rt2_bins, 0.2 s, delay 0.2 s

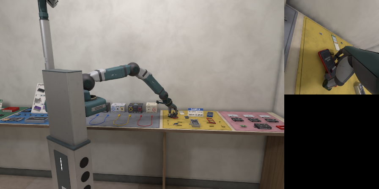R 723 -295 856, -3 -13 -99, 97 -25 0, 35, tips 16 12 112, 16 81 112, 6 43 74. Base. Camera -696 -947 1405, 80 55 -22, 56 -83 -1

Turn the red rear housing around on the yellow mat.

0 128 128 128 128 128 128 212 128 130 131 128 125 131 128 128 126 128 128 128
